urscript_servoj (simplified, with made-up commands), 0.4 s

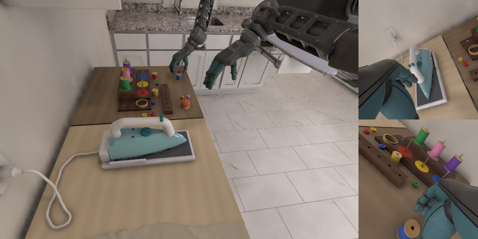R joints -37 87 -17 126 -2 -40 93, 340 -382 55, 0 0 -100, 100 -9 0, 49, tips 15 15 125, 24 78 126, 7 79 125, -10 41 66. L joints 78 39 -94 136 38 -93 97, 395 60 255, 0 0 -100, -100 0 0, 96, tips 15 12 123, 21 -106 124, 4 -106 125, -13 -107 122. Torso joints 551. Base. Camera 778 494 567, -34 -65 -68, -91 42 6
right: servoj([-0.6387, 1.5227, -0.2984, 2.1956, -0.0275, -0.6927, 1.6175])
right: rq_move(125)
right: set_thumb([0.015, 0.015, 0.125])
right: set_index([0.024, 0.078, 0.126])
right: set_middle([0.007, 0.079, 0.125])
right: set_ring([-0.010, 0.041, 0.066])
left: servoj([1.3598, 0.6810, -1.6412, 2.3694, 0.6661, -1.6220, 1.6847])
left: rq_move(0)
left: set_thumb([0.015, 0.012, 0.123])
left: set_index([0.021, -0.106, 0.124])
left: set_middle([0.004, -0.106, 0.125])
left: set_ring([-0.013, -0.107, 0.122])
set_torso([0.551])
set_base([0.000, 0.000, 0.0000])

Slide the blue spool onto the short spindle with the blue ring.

right: servoj([-0.5909, 1.4046, -0.3327, 2.1388, -0.0230, -0.6757, 1.5034])
right: rq_move(185)
right: set_thumb([0.015, 0.026, 0.125])
right: set_index([0.024, 0.066, 0.126])
right: set_middle([0.007, 0.066, 0.125])
set_base([0.000, 0.000, -0.0002])
